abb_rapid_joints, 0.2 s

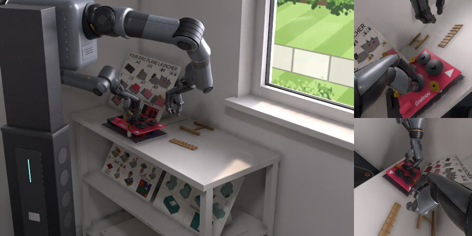R joints -17 89 -28 101 -46 36 84, 365 -355 138, 0 0 -100, 45 89 0, 21, tips 17 28 124, 25 66 125, 6 65 124, -13 40 66. L joints 34 18 -84 97 4 -60 60, 389 -147 83, -2 1 -100, -77 64 2, 6, tips 16 -34 124, 24 -58 125, 6 -56 124, -14 -43 56. Torso joints 772. Base. Camera -1542 -1037 849, 89 31 -34, 33 -94 0
T_ROB_R: MoveAbsJ [-16.6,88.6,-28.2,100.9,-46.2,36.2,84.4], vmax, fine, tool0;
T_ROB_R: g_MoveTo 20.9;
T_ROB_R: Set_thumb [16.9,28.1,123.8];
T_ROB_R: Set_index [25.2,65.8,124.8];
T_ROB_R: Set_middle [5.6,65.2,124.2];
T_ROB_R: Set_ring [-13.1,40.1,66.4];
T_ROB_L: MoveAbsJ [34.1,17.8,-84.2,97.1,4.1,-60.0,59.6], vmax, fine, tool0;
T_ROB_L: g_MoveTo 6.3;
T_ROB_L: Set_thumb [16.2,-34.3,123.6];
T_ROB_L: Set_index [24.5,-58.1,125.4];
T_ROB_L: Set_middle [5.6,-56.2,124.3];
T_ROB_L: Set_ring [-13.6,-43.0,56.2];
Set_torso [771.8];
Set_base [0.0,0.0,0.0];

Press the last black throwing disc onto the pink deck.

T_ROB_R: MoveAbsJ [-16.6,88.6,-28.2,100.9,-46.2,36.2,84.3], vmax, fine, tool0;
T_ROB_R: g_MoveTo 21.0;
T_ROB_R: Set_thumb [16.9,28.2,123.8];
T_ROB_R: Set_index [25.5,66.1,124.8];
T_ROB_R: Set_middle [5.6,65.3,124.2];
T_ROB_R: Set_ring [-13.1,40.1,66.6];
T_ROB_L: MoveAbsJ [34.2,17.9,-84.1,97.7,4.2,-60.4,59.5], vmax, fine, tool0;
T_ROB_L: g_MoveTo 0.0;
T_ROB_L: Set_thumb [18.2,-47.9,119.6];
T_ROB_L: Set_index [23.4,-49.6,122.2];
T_ROB_L: Set_middle [5.6,-50.3,121.4];
T_ROB_L: Set_ring [-13.6,-43.0,56.1];
